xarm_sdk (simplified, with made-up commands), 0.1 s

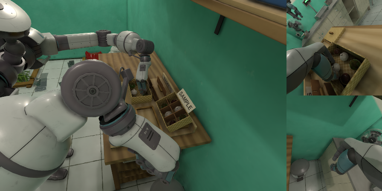R 756 -525 274, 0 0 -100, 86 -50 0, 4, tips 21 40 153, 24 76 154, 9 54 93. L 775 47 45, 17 -2 -98, 18 98 1, 24, tips 21 -27 154, 22 -89 155, 9 -54 93. Base. Camera 707 -678 649, 7 74 -67, 100 -5 6
right.set_servo_cartesian([755.6, -525.2, 273.8, -179.8, -0.1, 59.9])
right.set_gripper_position(32)
right.move_thumb(21.4, 40.0, 152.7)
right.move_index(24.0, 75.6, 154.5)
right.move_middle(8.8, 54.1, 92.5)
left.set_servo_cartesian([775.1, 46.6, 44.7, 179.5, 10.0, 169.4])
left.set_gripper_position(173)
left.move_thumb(21.4, -26.8, 153.7)
left.move_index(22.1, -88.9, 155.2)
left.move_middle(8.9, -54.0, 92.7)
base.move(0.0, 0.0, 0.0)

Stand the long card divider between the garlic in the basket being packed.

right.set_servo_cartesian([755.5, -525.3, 273.9, -179.8, -0.1, 59.9])
right.move_thumb(21.6, 40.0, 152.7)
right.move_index(24.0, 75.7, 154.5)
right.move_middle(8.8, 54.1, 92.6)
left.set_servo_cartesian([775.1, 46.6, 57.7, 179.5, 10.0, 169.4])
left.set_gripper_position(172)
left.move_thumb(21.4, -26.4, 153.7)
left.move_index(22.0, -88.6, 155.2)
left.move_middle(8.9, -54.2, 93.0)
